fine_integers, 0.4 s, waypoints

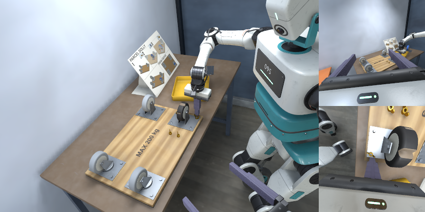R 365 -250 48, 5 -3 -100, 82 -57 6, 0. L 460 406 427, 46 -89 -7, -89 -46 3, 128. Base. Camera 536 686 919, 2 -77 -64, -98 10 -15
36465,-24959,4803,27402,14264,456,0,46035,40586,42687,16237,-9539,14866,12800,0,0,0

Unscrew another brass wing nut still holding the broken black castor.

39254,-21955,4942,27389,14268,494,0,46053,40603,42664,16236,-9535,14864,12800,0,-2,0
